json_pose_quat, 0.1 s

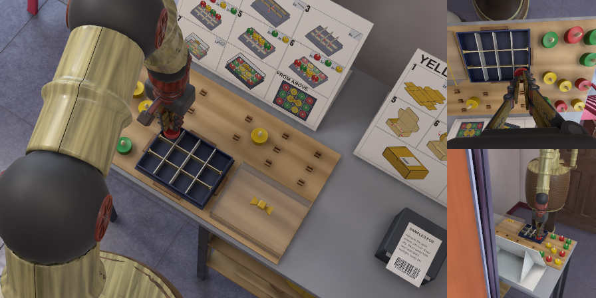R 545 -10 75, 0 0 -100, 34 94 0, 9. Camera 2 -177 1347, 37 3 -93, 20 -98 5
{"arm": {"position": [0.545, -0.010, 0.075], "rotation": [0.002, 0.173, 0.985, 0.000], "gripper": 0.009}}

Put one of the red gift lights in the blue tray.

{"arm": {"position": [0.544, -0.010, 0.069], "rotation": [0.002, 0.177, 0.984, -0.001], "gripper": 0.006}}
